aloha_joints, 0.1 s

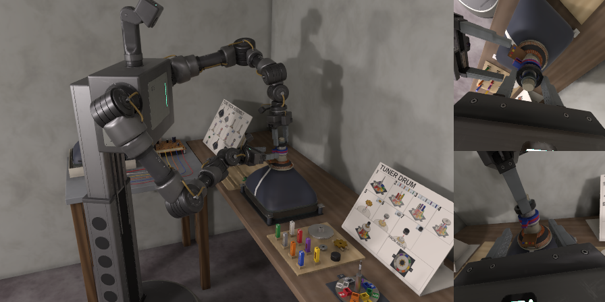R joints 30 0 -74 93 25 -32 -159, 529 193 1011, 73 66 -14, 67 -74 0, 76. L joints 105 32 -114 96 -65 8 114, 574 239 1046, 10 -9 -99, 65 76 -1, 50. Torso joints 830. Base. Camera 599 -1378 1650, -15 92 -37, 99 15 -1
[1.833, 0.564, -1.991, 1.682, -1.142, 0.143, 1.991, 0.45, 0.532, -0.006, -1.289, 1.623, 0.437, -0.567, -2.771, 0.69, 0.830, 0.000, 0.000, 0.000]

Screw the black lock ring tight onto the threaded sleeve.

[1.829, 0.559, -1.991, 1.677, -1.140, 0.141, 1.990, 0.40, 0.569, -0.060, -1.272, 1.505, 0.396, -0.523, -2.722, 0.69, 0.830, 0.000, 0.000, 0.000]
